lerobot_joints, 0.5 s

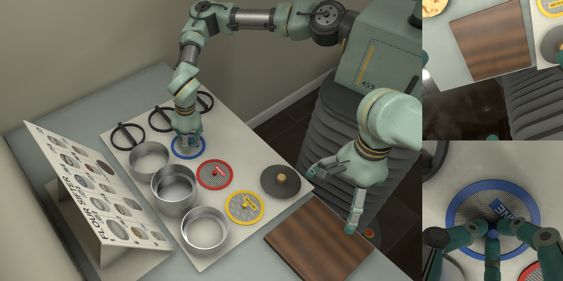R joints 54 74 -66 107 -132 99 88, 402 -442 889, 0 0 -100, -5 100 0, 13, tips 0 -15 147, 13 7 147, -13 7 147. L joints 105 21 -83 101 -116 122 -50, 449 52 1140, 0 0 -100, 0 -100 0, 142, tips 0 82 147, 71 -41 147, -71 -41 147. Torso joints 410. Base. Camera 942 74 1795, -50 -39 -77, -62 78 1
{"right_j1.pos": 54.5, "right_j2.pos": 74.3, "right_j3.pos": -66.4, "right_j4.pos": 107.3, "right_j5.pos": -132.4, "right_j6.pos": 99.0, "right_j7.pos": 88.4, "right_grip.pos": 9, "right_thumb_x.pos": 0.0, "right_thumb_y.pos": -14.6, "right_thumb_z.pos": 146.9, "right_index_x.pos": 12.8, "right_index_y.pos": 7.2, "right_index_z.pos": 147.1, "right_middle_x.pos": -12.7, "right_middle_y.pos": 7.2, "right_middle_z.pos": 147.2, "left_j1.pos": 104.9, "left_j2.pos": 21.3, "left_j3.pos": -83.5, "left_j4.pos": 101.5, "left_j5.pos": -116.1, "left_j6.pos": 122.2, "left_j7.pos": -49.9, "left_grip.pos": 100, "left_thumb_x.pos": 0.0, "left_thumb_y.pos": 82.0, "left_thumb_z.pos": 146.6, "left_index_x.pos": 71.1, "left_index_y.pos": -41.0, "left_index_z.pos": 146.5, "left_middle_x.pos": -71.1, "left_middle_y.pos": -41.0, "left_middle_z.pos": 146.5, "t1.pos": 409.8, "forward.pos": 0.0, "left.pos": 0.0, "turn_left.pos": 0.0}

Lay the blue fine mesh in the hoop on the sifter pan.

{"right_j1.pos": 55.1, "right_j2.pos": 74.4, "right_j3.pos": -66.3, "right_j4.pos": 107.4, "right_j5.pos": -132.4, "right_j6.pos": 99.8, "right_j7.pos": 88.0, "right_grip.pos": 0, "right_thumb_x.pos": 0.0, "right_thumb_y.pos": -1.3, "right_thumb_z.pos": 140.0, "right_index_x.pos": -4.1, "right_index_y.pos": -2.6, "right_index_z.pos": 136.7, "right_middle_x.pos": 4.4, "right_middle_y.pos": -2.6, "right_middle_z.pos": 136.8, "left_j1.pos": 104.9, "left_j2.pos": 21.3, "left_j3.pos": -83.5, "left_j4.pos": 101.5, "left_j5.pos": -116.1, "left_j6.pos": 122.3, "left_j7.pos": -49.9, "left_grip.pos": 100, "left_thumb_x.pos": 0.0, "left_thumb_y.pos": 82.0, "left_thumb_z.pos": 146.6, "left_index_x.pos": 71.1, "left_index_y.pos": -41.0, "left_index_z.pos": 146.5, "left_middle_x.pos": -71.1, "left_middle_y.pos": -41.0, "left_middle_z.pos": 146.5, "t1.pos": 409.8, "forward.pos": 0.0, "left.pos": 0.2, "turn_left.pos": 0.0}
